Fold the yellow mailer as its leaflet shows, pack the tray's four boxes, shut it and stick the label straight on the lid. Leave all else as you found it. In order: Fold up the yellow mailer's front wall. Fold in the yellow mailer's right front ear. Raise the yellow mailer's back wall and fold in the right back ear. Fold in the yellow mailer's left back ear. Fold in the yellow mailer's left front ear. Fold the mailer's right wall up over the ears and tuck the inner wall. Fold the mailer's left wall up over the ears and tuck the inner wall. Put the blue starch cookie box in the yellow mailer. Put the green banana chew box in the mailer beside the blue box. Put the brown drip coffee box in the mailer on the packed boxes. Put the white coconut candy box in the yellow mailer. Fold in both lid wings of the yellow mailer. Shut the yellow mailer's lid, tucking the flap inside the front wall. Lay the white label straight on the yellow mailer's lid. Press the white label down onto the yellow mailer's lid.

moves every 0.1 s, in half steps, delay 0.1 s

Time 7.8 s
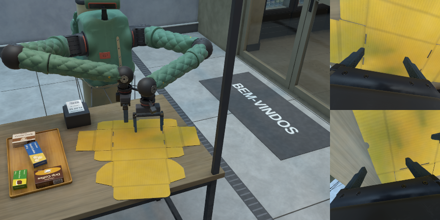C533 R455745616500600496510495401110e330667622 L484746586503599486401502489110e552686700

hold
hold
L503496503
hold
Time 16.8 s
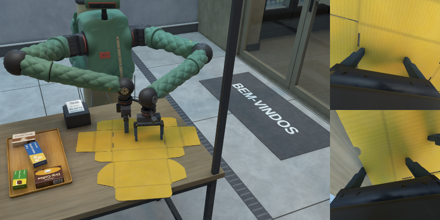C533 R455757612500600497512497401110e332674620 L484759586502599485401500488109e553694699

R502470487
R503470484
R504474486
R501492502
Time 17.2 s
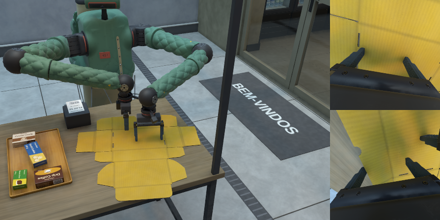C533 R455752611500600496512496401110e332672620 L484759586502599485401500488109e553694699

R498512521e506502498
R498530526
R500536521
R501528504
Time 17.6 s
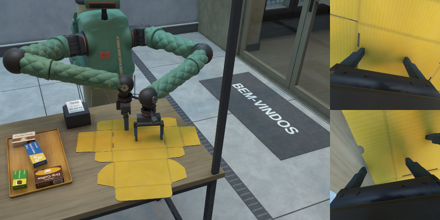C533 R455757614500600495512495401110e332674620 L484759586502599485401500488109e553694699

R503510489
R501492485
R501482491
R502472493
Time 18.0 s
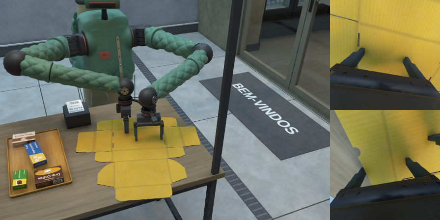C533 R455758612500600495511495401110e332674620 L484759586502599485401500488109e553694700

R503466489e507490502
R503462484e505486503
R504460480
R504458472
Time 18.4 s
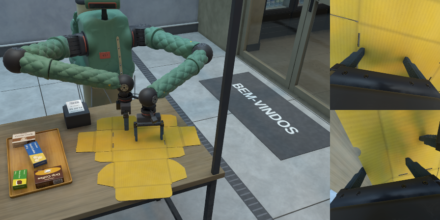C533 R455751610500600496512496401110e332671621 L484759586502599485401500488109e553694700

R504460465
R492466456500502494500
R477472448500500487500
R468482439500500485500e453522504
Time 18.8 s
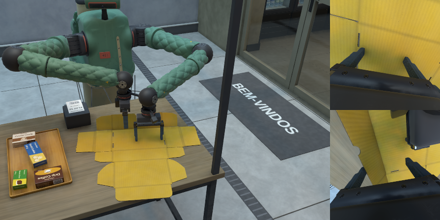C533 R454744602504600497511496401110e328671622 L484759586502599485401500488109e552694699

R469490434498500488500e463522503
R478500438499500492500e483520499
R488510443
R498518448
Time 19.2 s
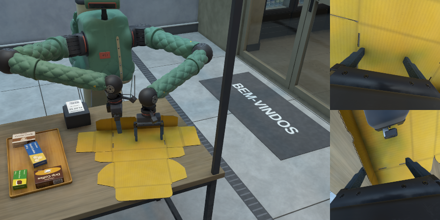C533 R449744589511599498511496401110e322675622 L484759586502599485401500488109e553694700

R504524453
R504532459
R504534467
R503532476
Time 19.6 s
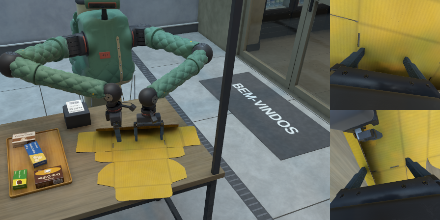C533 R450749581511599498511497401110e325678620 L484759586502599485401500488109e553694700

R502530480e517514493
R501528483
hold
hold
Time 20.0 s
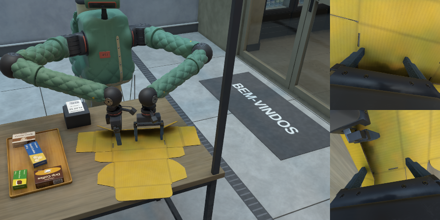C533 R450751580510599501511500401110e327679620 L484759586502599485401500488109e552694699

hold
hold
hold
hold
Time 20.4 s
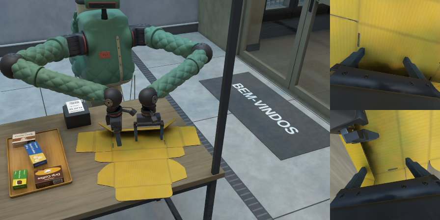C533 R450752580510600501511500401110e327679620 L484759586502599485401500488109e552694699

hold
hold
hold
hold
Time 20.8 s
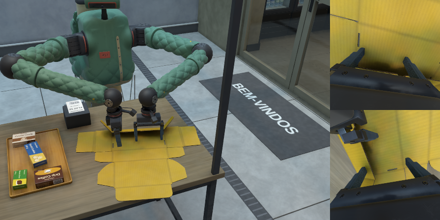C533 R450752579510599500511499401110e327679620 L484759586502599485401500488109e553694699

R501508496491500499500
hold
hold
hold
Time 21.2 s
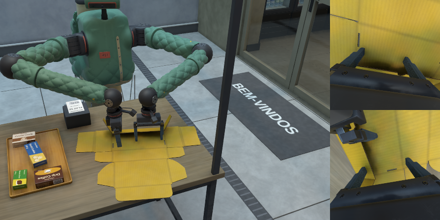C533 R450753579510599499511498401110e326679620 L484759586502599485401500488109e553694699

hold
hold
hold
hold
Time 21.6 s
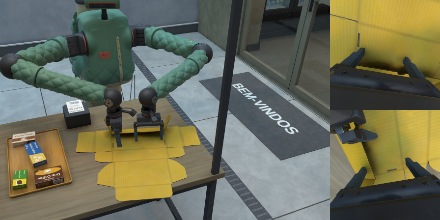C533 R450753579510599498511497401110e326679620 L484759586502599485401500488109e553694700

hold
R492480521489500499500
R481458546484500501500
R468460565473500502500
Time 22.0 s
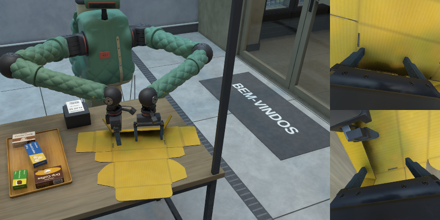C533 R448749583510599493511492401110e322677621 L484759586502599485401500488109e553694700

R460478572468502504500e454472521
R453498571464502505500e458478520
R447506563464502505500e460484519
R433512540472502505500e452498520
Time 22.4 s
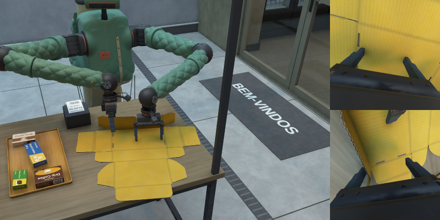C533 R439748597507595469510468406110e312671626 L484759586502599485401500488109e553694700

R425512513481502506500e445508519
R438510488490502503500
R462504472496504501500
R482500464501510497500
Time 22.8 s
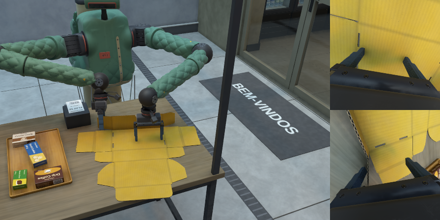C533 R426750596505592460509460409110e301673630 L484759586502599485401500488109e553694700

R489500459505518494500
R489504453514530491500
R491508452522542489500e517514488
R499512456527552487500e528516483
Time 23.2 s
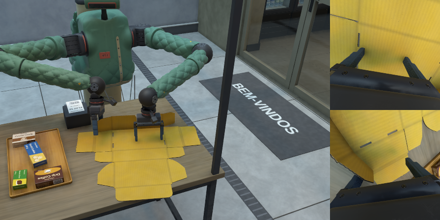C533 R424751586503595468487469406110e301675630 L484759586502599485401500488109e553694700

R506514467529560487500e536516480
R512516479531564490500e541514478
R518512490529564493500
R525508507523566495500
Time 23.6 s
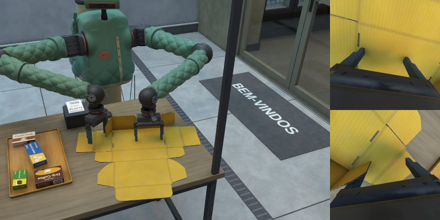C533 R426755581501599489445491417110e307677626 L484759586502599485401500488109e553694700

R533506523520570496500
R533502538514570498500e539500485
R535500550508570499500e536492489
R529498558504564501500e527488493
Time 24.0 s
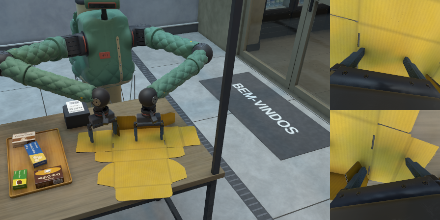C533 R432756587500600500411500454110e314677624 L484759586502599485401500488109e553694700

R524498564502558499500e520492496
R522498564500546500500e518492496
R519498561500532500500
R513498540500516500500
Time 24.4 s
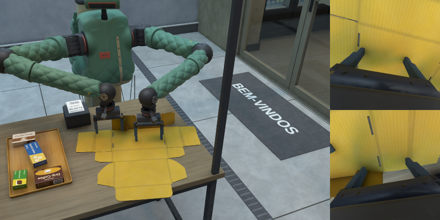C533 R437756600500600500401500486110e316674624 L484759586502599485401500488109e553694700

R505496509500506500460
R500492460503498495460
R496486413503498491460e500522494
R490488388501498489462e504524492
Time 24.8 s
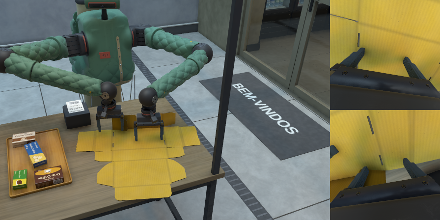C533 R437755593504600501401504489076e315675624 L484759586502599486401500489109e553694700

R488492388500500494500e513524489
R483496388499500496500e520520490
R480500391e529520487
R478502390e535522485
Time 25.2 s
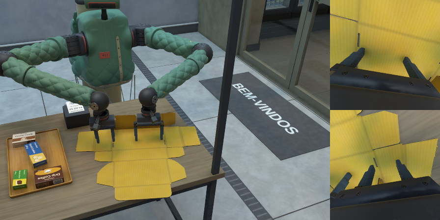C533 R434754569507600501401507489060e317678623 L484759586502599486401500489109e553694700

R477502394e539522483
R486498435
R495498478
hold
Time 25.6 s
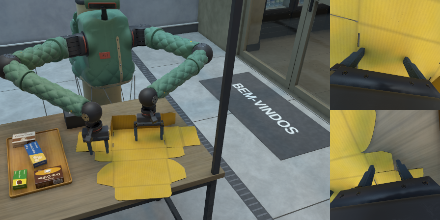C533 R430755554507600501401507489060e321680621 L484759586502599486401500489109e553694700

hold
R501512504500500500500
R501526504
R503526503
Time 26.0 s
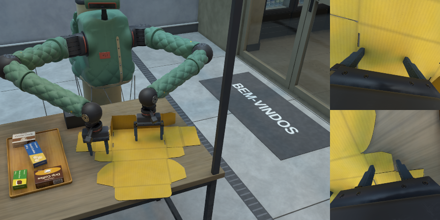C533 R430758555507600501401507489060e321682621 L484759586502599486401500489109e553694700

R508516504
R514508504
R516506505
R516504505
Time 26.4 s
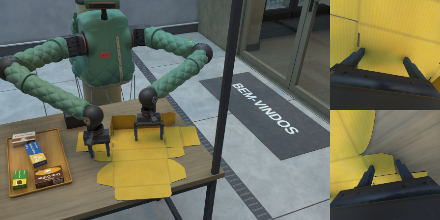C533 R432759555506600501401506489062e322682620 L484759586502599486401500489109e553694700

R514502504
R509496503
R509486503
R512474505e514494498
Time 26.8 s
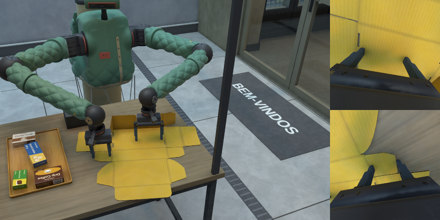C533 R433759555506600501401506489062e323682620 L484759586502599486401500489109e553694700

R514462504
R521458506
R523462505
R508486504
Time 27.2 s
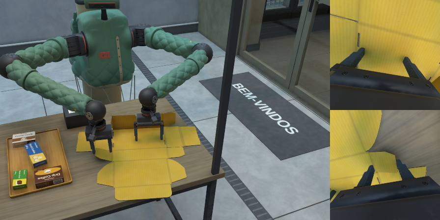C533 R435752555506600501401506489063e325679621 L484759586502599486401500489109e553694700

R488514502
R479538500
R482542502
R499526503e509514495
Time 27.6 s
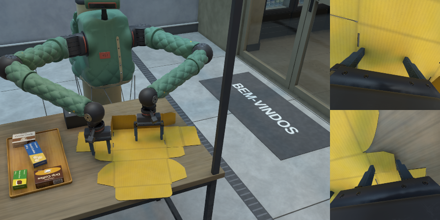C533 R432758555507600501401507489060e322682620 L484759586502599486401500489109e553694700

R514506504
R520484504
R514474504
R518462505
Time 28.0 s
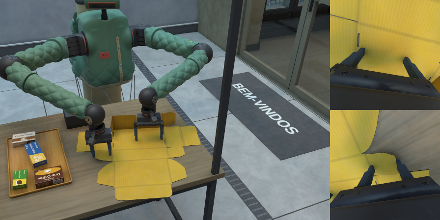C533 R433757555507600501401507489062e323681620 L484759586502599486401500489109e553694700

R525458505
R535456506
R542462506502500499500
R544474507511500503500
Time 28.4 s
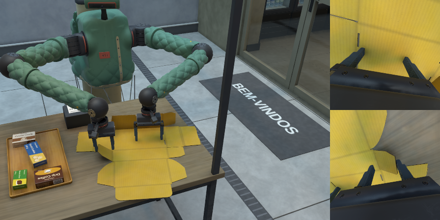C533 R439748556506600502401507489061e328678620 L484759586502599486401500489109e553694700

R538484507521500508470e577502486
R524496503526498509500
R511502501528498508500
R501510497529500505500
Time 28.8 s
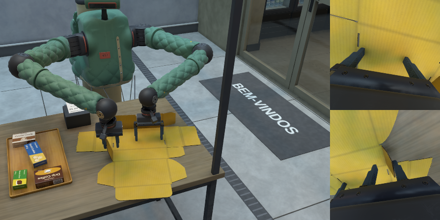C533 R444747556501598519401503489031e340679618 L484759586502599486401500489109e553694700

R501510497529500505500
R501508497527500506500
R502508499525498507500
R503504501516500503500
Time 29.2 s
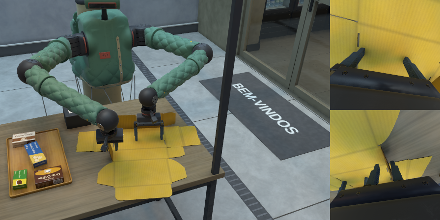C533 R444750555496592538401501489031e349685616 L484759586502599486401500489109e553694700

R501500502507500502500
hold
R501496502498500501469
hold
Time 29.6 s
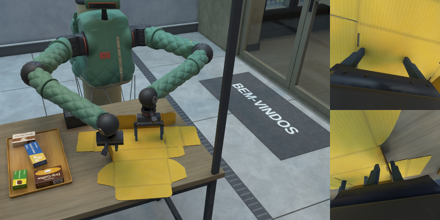C533 R444750555496591541401500489030e351686615 L484759586502599486401500489109e553694700

R501498502500500500500
hold
R501498502498500501500
R499494509492500501500
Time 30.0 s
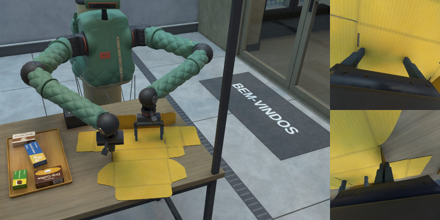C533 R444750555496591540401501489003e350686615 L484759586502599486401500489109e553694700

R499488515485500499500e489482504
R497482524479500498500e473476507
R496478533474500498500e463476508
R496478541470500497500e457474509
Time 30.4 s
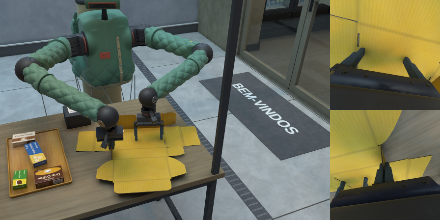C533 R444748558498597525401500489003e341679617 L484759587502599486400500490109e553694700

R497482545470500497500e457474511
R499486549470498497500e460476513
R499494551470498497500
R499502551470498497500
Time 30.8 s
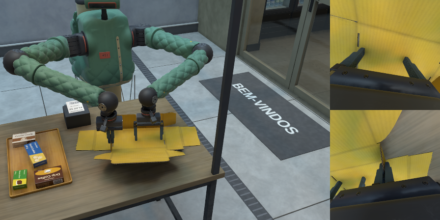C533 R442746566501600500400501490003e329672621 L484759587501599486400500491109e553694700

R499510549468496498500
R497518545468496498500
R499524544470496497500
R498532540477498499500e492500502
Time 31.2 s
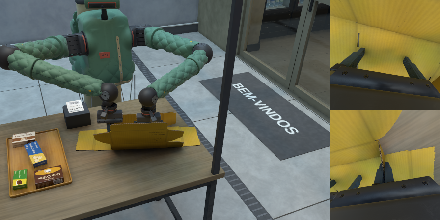C533 R442748574503597474401501489003e321669624 L484759587501599486400500491109e553694700

R499536536483498499500e498500501
R502528525491498499500e503508497
hold
hold
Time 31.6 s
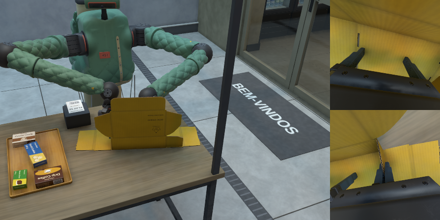C533 R441752578504593464401500489003e320668625 L484759587501599486400500491109e553694700

R502508506
R502510506504498501504
R502524506504500501500
R502536506
